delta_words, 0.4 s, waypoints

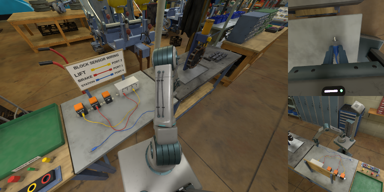R 225 694 572, 0 100 0, 61 0 -80, 13. Base. Camera 707, 0 75 66, 100 0 0

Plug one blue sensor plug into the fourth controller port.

R left 1 up 25 tipaway 0 close 13 B500500500
